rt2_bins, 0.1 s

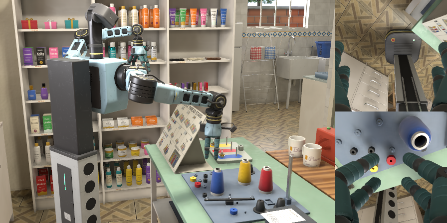R 153 -566 160, -1 3 -100, -87 -50 -1, 28, tips 19 -22 131, 19 22 131, -19 22 131, -19 -22 131. L 472 146 417, 0 0 -100, 0 -100 0, 112, tips 19 66 131, 19 -66 131, -19 -66 131, -19 66 131. Base. Camera -1008 -1306 672, 75 62 -24, 64 -77 -1

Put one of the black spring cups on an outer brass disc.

0 116 127 126 126 127 127 191 128 128 128 128 128 128 128 128 128 128 128 128 128 128 128 128 128 128 0 128 128 128 128 128 128 128 128 128 128 128 128 128 128 128
